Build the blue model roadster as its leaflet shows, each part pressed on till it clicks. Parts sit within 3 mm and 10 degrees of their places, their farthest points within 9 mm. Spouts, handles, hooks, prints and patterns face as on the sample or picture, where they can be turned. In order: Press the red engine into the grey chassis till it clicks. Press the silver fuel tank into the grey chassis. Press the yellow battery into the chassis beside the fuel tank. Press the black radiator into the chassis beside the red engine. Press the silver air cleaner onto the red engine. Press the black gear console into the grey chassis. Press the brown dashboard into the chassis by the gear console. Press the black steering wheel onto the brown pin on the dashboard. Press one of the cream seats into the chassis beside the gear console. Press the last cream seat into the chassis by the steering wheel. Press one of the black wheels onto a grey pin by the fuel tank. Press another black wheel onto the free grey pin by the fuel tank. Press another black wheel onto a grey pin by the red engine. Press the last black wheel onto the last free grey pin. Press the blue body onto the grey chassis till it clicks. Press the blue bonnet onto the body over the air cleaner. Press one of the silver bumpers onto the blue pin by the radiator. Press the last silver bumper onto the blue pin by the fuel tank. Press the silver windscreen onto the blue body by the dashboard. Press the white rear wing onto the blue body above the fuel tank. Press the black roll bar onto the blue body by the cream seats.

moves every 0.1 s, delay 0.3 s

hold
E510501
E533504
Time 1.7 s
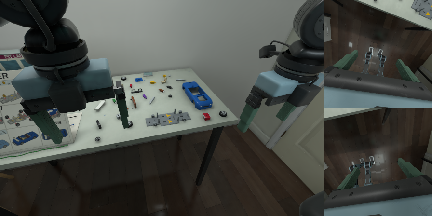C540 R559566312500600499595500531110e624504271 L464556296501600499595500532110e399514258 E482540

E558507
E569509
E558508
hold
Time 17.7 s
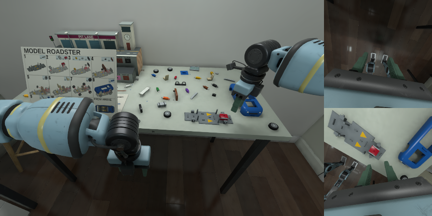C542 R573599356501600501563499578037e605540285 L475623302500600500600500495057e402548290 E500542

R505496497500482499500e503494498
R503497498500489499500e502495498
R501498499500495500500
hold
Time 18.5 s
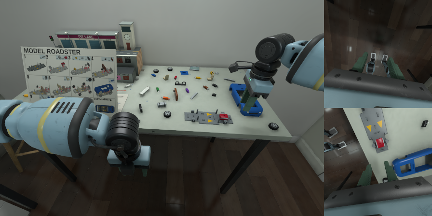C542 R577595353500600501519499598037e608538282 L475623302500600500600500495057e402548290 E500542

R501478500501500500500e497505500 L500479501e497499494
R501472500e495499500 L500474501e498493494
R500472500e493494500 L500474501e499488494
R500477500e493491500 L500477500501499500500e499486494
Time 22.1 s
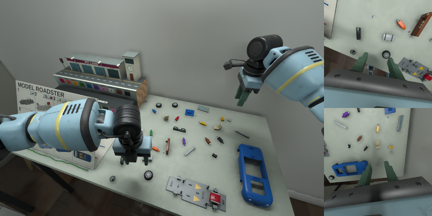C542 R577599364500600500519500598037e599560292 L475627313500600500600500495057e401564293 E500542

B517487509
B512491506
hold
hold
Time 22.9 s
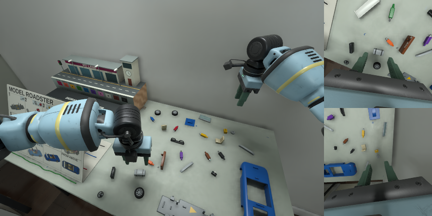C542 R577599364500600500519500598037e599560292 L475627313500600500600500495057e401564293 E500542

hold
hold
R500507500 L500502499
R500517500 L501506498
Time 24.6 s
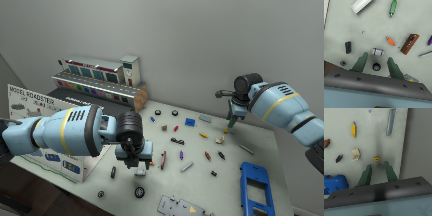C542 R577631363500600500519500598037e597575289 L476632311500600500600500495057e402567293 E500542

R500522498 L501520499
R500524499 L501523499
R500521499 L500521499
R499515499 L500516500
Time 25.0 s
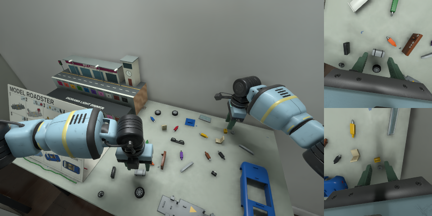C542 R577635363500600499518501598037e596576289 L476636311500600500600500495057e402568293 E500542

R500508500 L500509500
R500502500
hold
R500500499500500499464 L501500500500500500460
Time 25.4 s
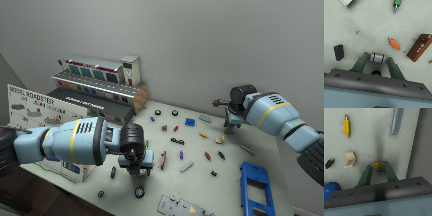C542 R577643363500600499518501598037e594579289 L476644311500600500600500495057e403573292 E500542

L500500500500500500460
R500500500 L500500500500500500460
L500500500500500500490
L500500500500500500490
L500500500500500500490
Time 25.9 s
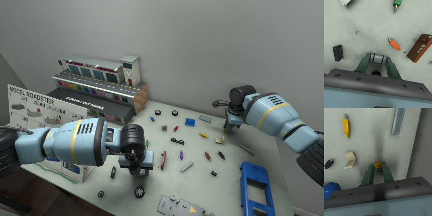C542 R577643362501600499518500598020e594579288 L476644311500600500600500495041e403573292 E500542

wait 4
R500495500 L500496499
R499489499 L501491498500498500500
R495479494e511492498 L504484496500493500500
R490471489500501501500 L508480491500488500500
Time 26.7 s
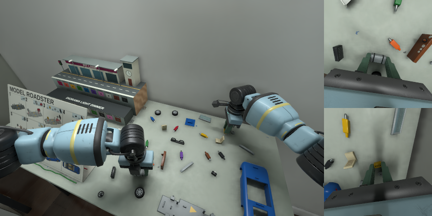C542 R577643362501600499518500598020e595579288 L476644310500600500600500494041e403573292 E500542

R482468480500503501500 L513478485500481500500
R472471471499504500500 L517479481500474500500
R465480463499505500500 L519484478500469499500
R459489458500506500500 L521489477500467499500
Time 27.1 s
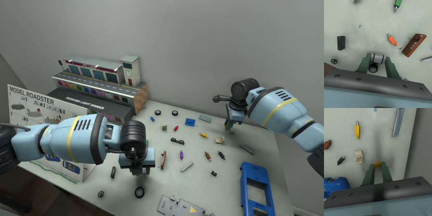C542 R572631358500600500521500598020e601577286 L479636307500600500599500513041e405571293 E500542

R456497454500507500500 L521496476500467500500
R455499453499507501500 L522500476500467500500
R455500454499506501500e497505500 L521504477499467499500
R457499458500506501500e497495505 L520506479500469499500
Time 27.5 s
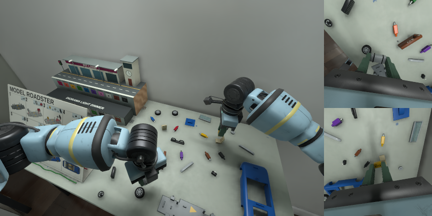C542 R555625340501600501529499596020e604581282 L488630297500600500582500558041e412574295 E500542

R469499469e497492506 L516509482500475500500
R482500482499502501500e496496504 L512512487500481500500
R492501492 L507514493500489500500
L503513497500495500500
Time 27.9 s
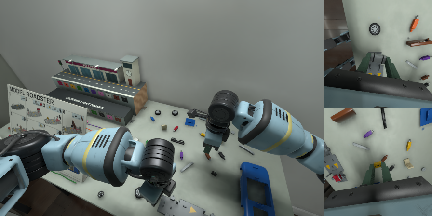C542 R539624323500600501536499593020e603582282 L496632288500600500551500586041e419579294 E500542

L500510499
L500505500
L500502500
hold
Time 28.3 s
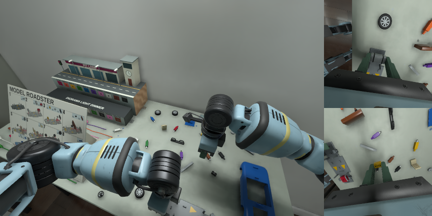C542 R536624320500600500537500593020e603581283 L499638285500600500538500592041e423585292 E500542

hold
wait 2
L500502500
L500504499500499500500
L500506499
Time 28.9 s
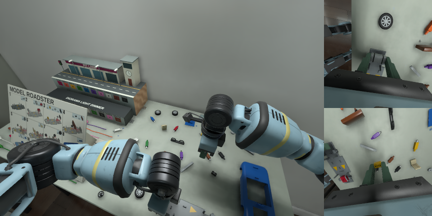C542 R536624320500600500537500593020e602581283 L499639285500600500538500592041e423585292 E500542

L500508499
L500509499499500500500
L500510499
L500508500
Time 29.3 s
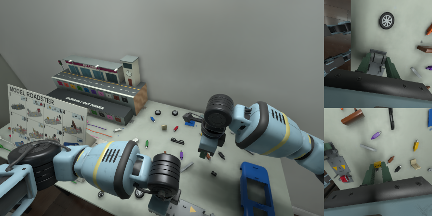C542 R536624320500600500537500593020e602581283 L499642285500600500537500593041e423586292 E500542

L500509500
hold
hold
L500511500
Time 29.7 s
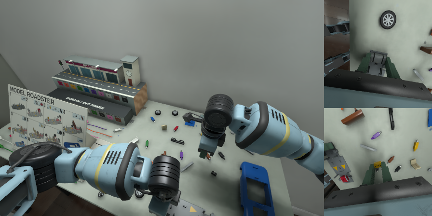C542 R536624320500600500537500593020e603581284 L499643285500600499537501593041e423587292 E500542

L500513500
L500515500
L500517500
hold
hold
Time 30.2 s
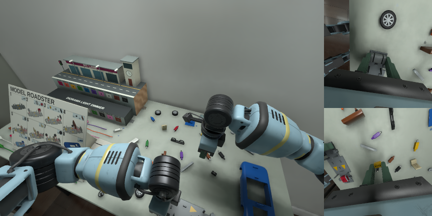C542 R536624321500600500537500593020e603581284 L499643285500600500537500593041e423587292 E500542

L500508500
L500501500500500500510
L500500500500500500509
hold
hold
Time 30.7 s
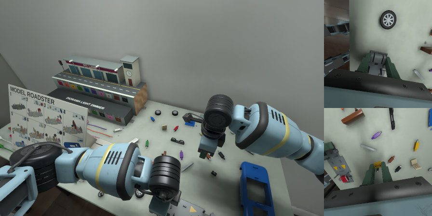C542 R536625320500600500537500593020e603581284 L499643285499600499537501593041e423587292 E500542

hold
hold
L500499500
L500496500
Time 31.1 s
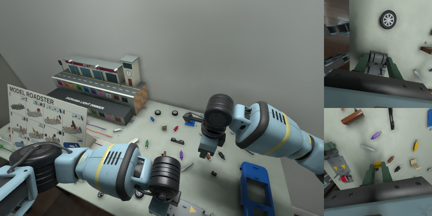C542 R536624320500600500537500593020e603581283 L499643285499600499537501593050e423587291 E500542

L500491501
L498484502
L495477505
L489475514
R499501499 L481476523
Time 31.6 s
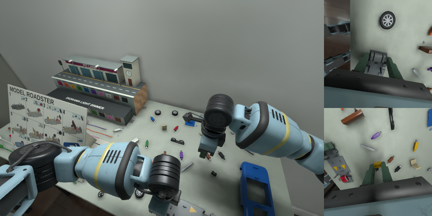C542 R536624320500600500537500593020e602581283 L499641285500600499537501593050e423586292 E500542

R495501495 L473481533
R490501488 L467486541
R482503477e494500504 L464490545
R474504467e491498507 L463493546
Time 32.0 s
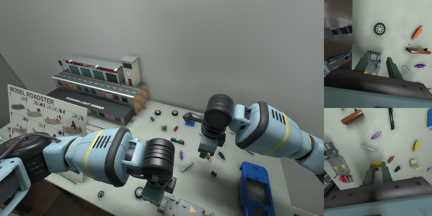C542 R535624320500600500537500593020e602581283 L492630293500600499537501593050e414578294 E500542

R467505460e484500509 L466494544
R463506455e478501511 L470495538501500500500
R463509453e472508509 L479497526
R466513456e470509508 L489499513
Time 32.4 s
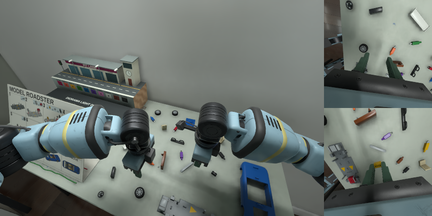C542 R526625308500600500537500593020e598581286 L476625312500600499537501593050e402572292 E500542

R472515463e474505508 L496499505
R479515474e479506504
R488515484
R494513493
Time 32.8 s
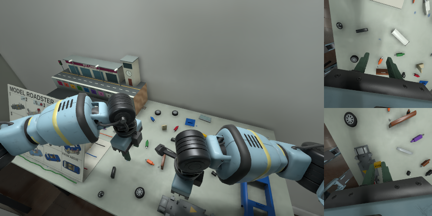C542 R511630289500600500537500593020e586584290 L469624322500600500537500593050e399570291 E500542

R498509498
R500505500
hold
hold
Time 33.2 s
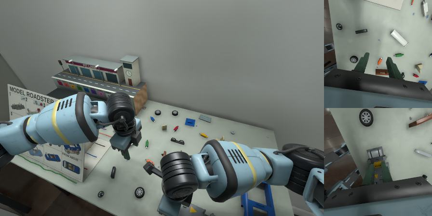C542 R506636282500600500537500593020e583587289 L469624322500600500537500593050e399570291 E500542

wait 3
R499503500
R499506499
R499508499
R499509500
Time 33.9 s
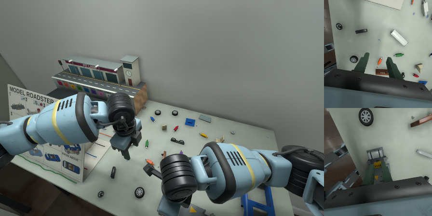C542 R506637283500600500537500593020e583588289 L469624322500600500537500593050e399570291 E500542

R500510500
R500510500
R500509500
R500509500
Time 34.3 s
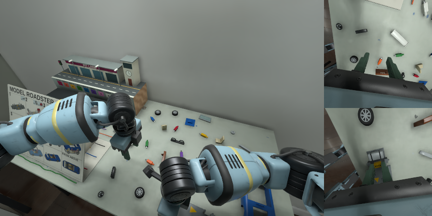C542 R505640282500600500537500593020e583589288 L469624322500600500537500593050e399570291 E500542

R500510500
hold
L500500501
hold
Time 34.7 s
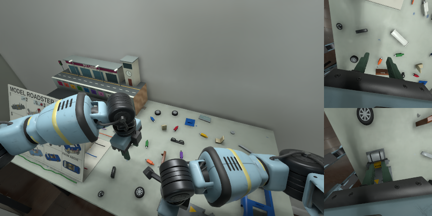C542 R505642283500600500537500593020e583590288 L469624322500600500537500593050e399570291 E500542

R500508500 L499500501500500499503
R500505500 L495502498500497499500
R500501500499501500510 L489504494500493500500
R500500500500501500506 L480507488500488500500
R500500500500500500500 L472510482500483500500
L467513479500481500500
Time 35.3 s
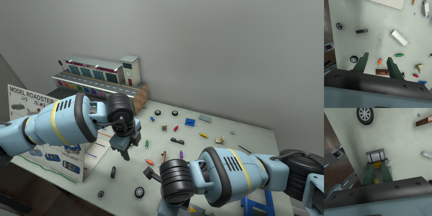C542 R505642282499600500537500593020e583590288 L467625321500600500534500594053e396570289 E500542

L467513479500481500500
R500496500 L476509485500486500500
R501491501 L488505493499492500500
R503484503 L496502497
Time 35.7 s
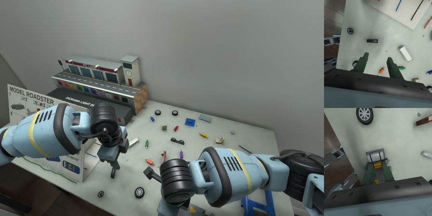C542 R505642282499600500538500593026e583590288 L455630313500600500509500600053e384573280 E500542

R508479507500500500508
R516478516 L500500500
R526480525500499500500
R536485535
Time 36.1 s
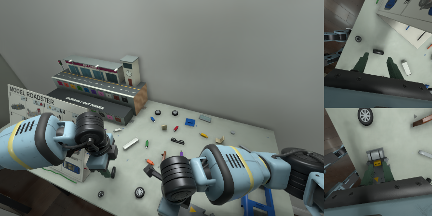C542 R506636283499600500538500593026e584587289 L450631310500600500499500600053e381573277 E500542

R543489541500498499500
R545492544e536478490
R546495545500499500500
R546497546500498500500
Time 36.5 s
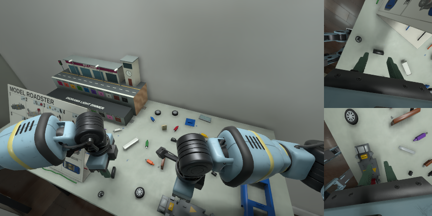C542 R519629296499600500537500593034e598578287 L450631310500600500499500600053e381573277 E500542

R546498546
R546499545500499500500
R547500546500499500500
R546502545501498500500
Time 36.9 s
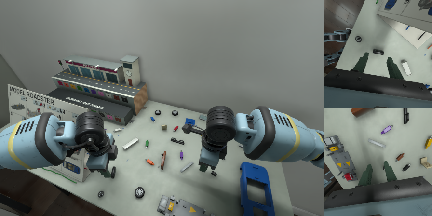C542 R537627314499600500534500594034e608573283 L450631310500600500499500600053e381573277 E500542

R546503546501498500500
R546506546
R544509544500498499500e491495509
R543511543501498499500e486496513
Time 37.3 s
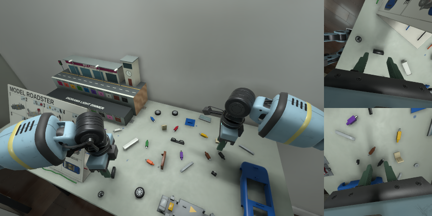C542 R560627336499600500532501595034e613569281 L450631310500600500499500600053e381573277 E500542

R539510540e482498514
R527508528501499500500
R514504516
R505502507
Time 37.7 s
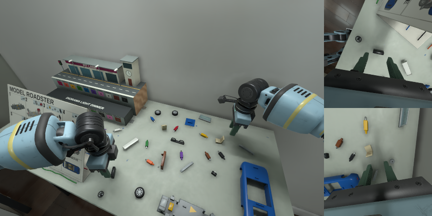C542 R580631356500600499530501595034e608567285 L450631310500600500499500600053e381573277 E500542

hold
hold
hold
R500500500
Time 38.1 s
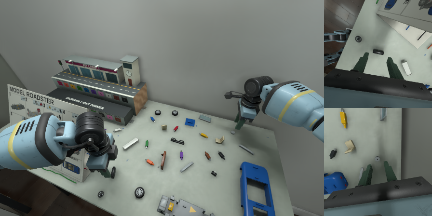C542 R587633362499600500529500596034e605567288 L450631310500600500499500600053e381573277 E500542

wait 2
R499507500 L500505500
R499514500 L500511501
R499522499 L500517501
R499524499500500499500 L501520501500500499500
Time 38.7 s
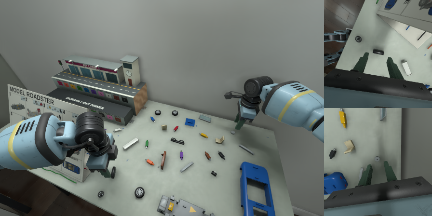C542 R586633362500600500529500596034e604568288 L450632310500600500499500600053e381573277 E500542

R500523499 L501520500
R500516500 L500517501
R499509500 L500512500
R499503500 L500507500
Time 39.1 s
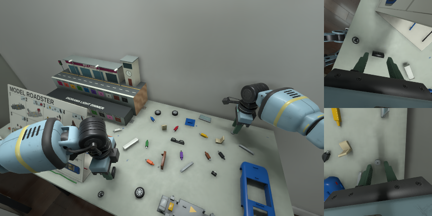C542 R586641361500600500529500596034e602571288 L450638310501600499499501600053e382576276 E500542

R500500500500501500500 L500503500
hold
hold
R500500500500500500466 L500500500500500500460
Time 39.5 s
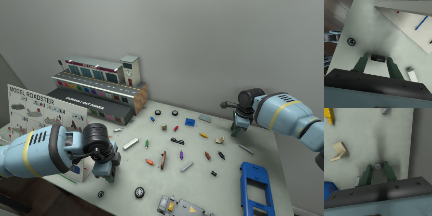C542 R586646361501600500529500596034e601573288 L450644310501600500499500600053e382578276 E500542

L500500500500500500460
L500500500500500500460
L500500500500500500462
hold
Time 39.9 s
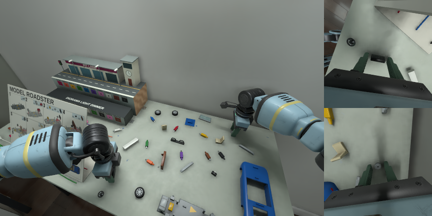C542 R586646361501600500530500595023e601573288 L450644310501600500499500600042e382579276 E500542

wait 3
R500495500 L500496500
R499489499 L501490499e499493503
R495479496 L506481498500501500500
R489472490 L512473496500502500500
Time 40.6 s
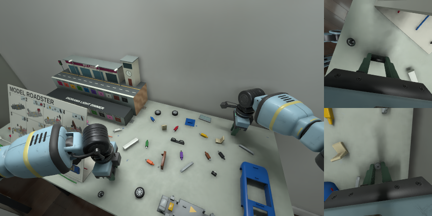C542 R586645361501600500530500595018e601573288 L450643310501600500499500600037e382578276 E500542

R480468483500501500500e517486493 L522469493500504500500
R470470475500502500500 L533471490500507500500
R460476468499503501500 L543479488500508500500
R455483464499504501500 L550489486500509501500
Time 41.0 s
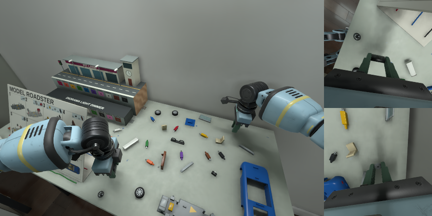C542 R581634357501600500531499595018e607568285 L456633309501600500502500600037e384574280 E500542

R457488466499503500500 L555495485500510501500
R463491470499502500500 L557498484500511500500
R473494479499502501500 L557501483500511500500
R483496487 L556502483500510500500
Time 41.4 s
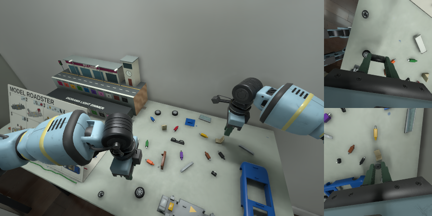C542 R563625343501600501535499594018e611567283 L477626303500600500516500599037e402575290 E500542

R492499494 L551501485500509499500
R497500498 L543501488501508499500
R499500500 L530501491501506500500
L519501495500504500500
